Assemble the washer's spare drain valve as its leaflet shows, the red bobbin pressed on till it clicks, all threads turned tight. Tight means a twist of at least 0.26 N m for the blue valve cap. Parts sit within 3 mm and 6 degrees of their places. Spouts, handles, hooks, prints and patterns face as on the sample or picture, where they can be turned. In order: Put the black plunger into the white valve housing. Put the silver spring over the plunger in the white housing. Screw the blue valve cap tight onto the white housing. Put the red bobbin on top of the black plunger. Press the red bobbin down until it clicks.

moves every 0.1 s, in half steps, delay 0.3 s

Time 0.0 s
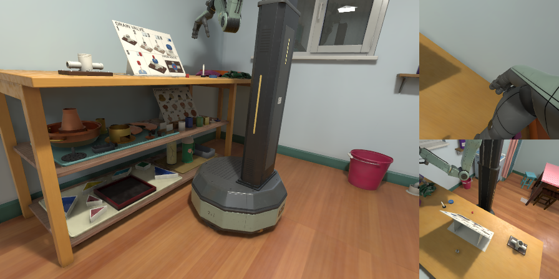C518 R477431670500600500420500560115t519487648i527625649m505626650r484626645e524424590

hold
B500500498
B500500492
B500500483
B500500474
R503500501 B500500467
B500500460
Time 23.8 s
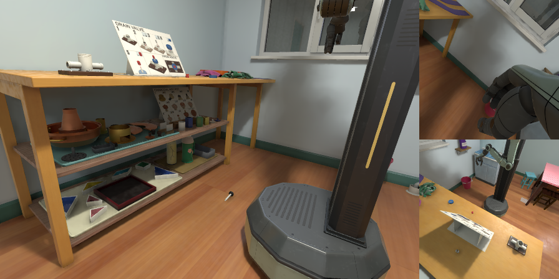C518 R657457548500600500547500588030t519532648i531581650m508581650r487548580e604431451

B486500500
hold
hold
hold
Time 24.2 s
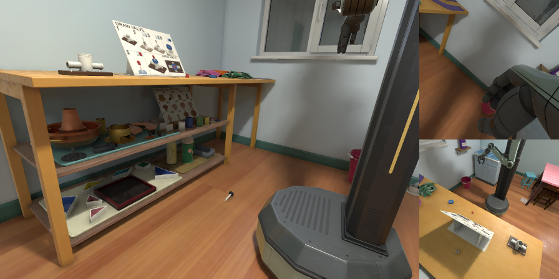C518 R669457541500600500547500588030t519532648i531581650m508581650r487548580e616431444

hold
hold
hold
R500502500
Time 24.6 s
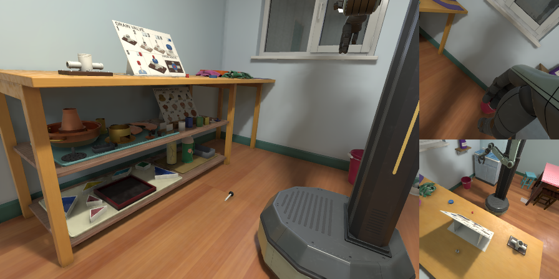C518 R669457541500600500547500588030t519532648i531581650m508581650r487548580e617431443

R498506501
R498512501e500514500
R500518500e501524502
R502524499e501530502
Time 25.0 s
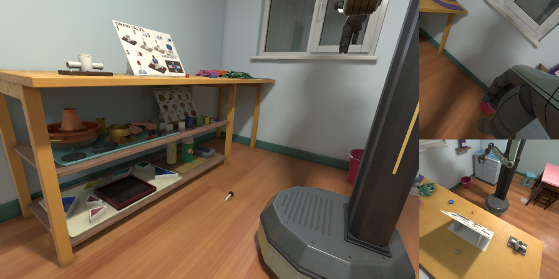C518 R670458540500600500547500588030t519532648i531581650m508581650r487548580e617431443

R502530499e500532500
R500538500e500538500
R498544501e500540500
R500548500e499540498
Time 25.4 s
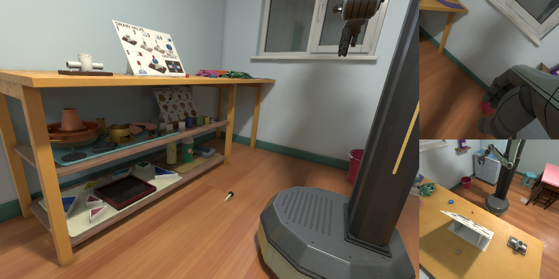C518 R669462541500600500547500588030t519532648i531581650m508581650r487548580e617435443

R500550500e498540496
R500546500e498540496
R500540500e500540500
R500538500e500540500
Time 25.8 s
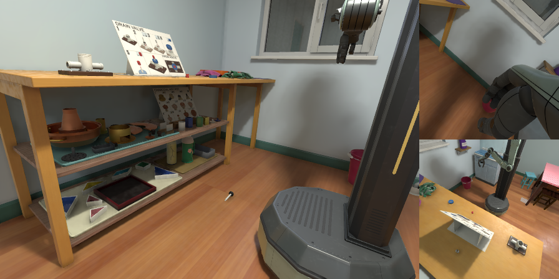C518 R669471541500600500547500588030t519532648i531581650m508581650r487548580e617443443

R500538500e500540500
R500540500e500540500
R500536500e500540500
R500538500e500540500
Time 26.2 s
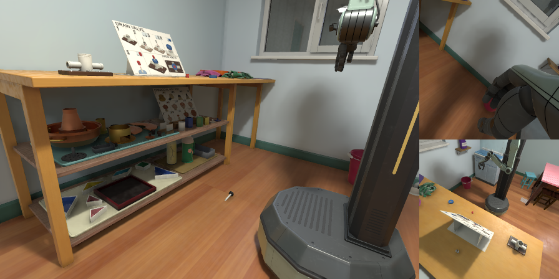C518 R669481541500600500547500588030t519532648i531581650m508581650r487548580e616452443

R500538500e500540500
R500542500e500540500
R500540500e500540500
R500538500e500540500
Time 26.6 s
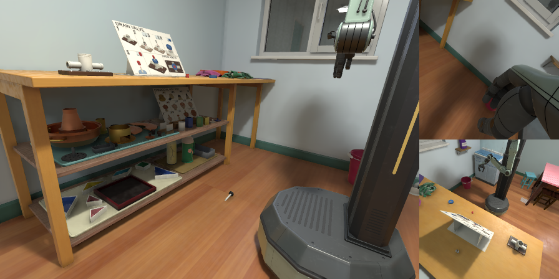C518 R669490541500600500547500588030t519532648i531581650m508581650r487548580e616461443

R500538500e500540500
R500538500e500540500
R500538500e500540500
R500538500e500540500
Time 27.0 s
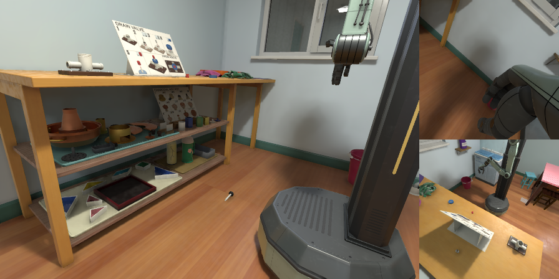C518 R669497541500600500547500588030t519532648i531581650m508581650r487548580e616470443

R500542500e500540500
R500542500e500540500
R500540500e500540500
R500538500e500540500
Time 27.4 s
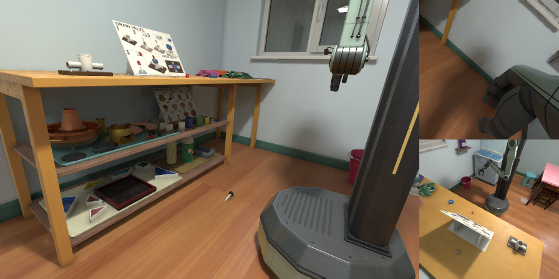C518 R669507541500600500547500588030t519532648i531581650m508581650r487548580e616479443

R500538500e500540500
R500538500e500540500
R500540500e500540500
R500540500e500540500
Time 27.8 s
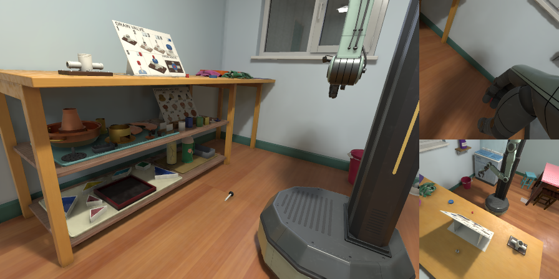C518 R669515541500600500547500588030t519532648i531581650m508581650r487548580e616488443

R500540500e500540500
R500538500e500540500
R500538500e500540500
R500540500e500540500
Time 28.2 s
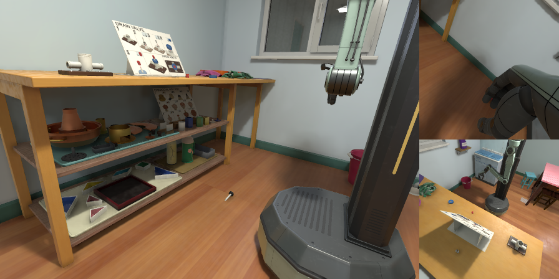C518 R669525541500600500547500588030t519532648i531581650m508581650r487548580e616496443

R500540500e500540500
R500540500e500540500
R500538500e500540500
R500538500e500540500
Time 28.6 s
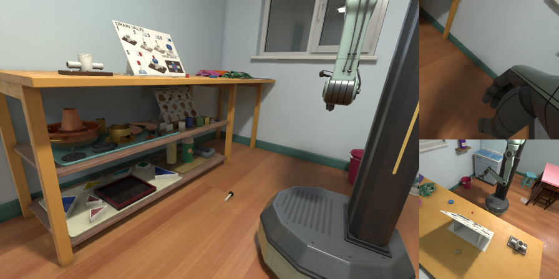C518 R669533541500600500547500588030t519532648i531581650m508581650r487548580e616505443

R500540500e500540500
R500540500e500540500
R500540500e500540500
R500540500e500540500
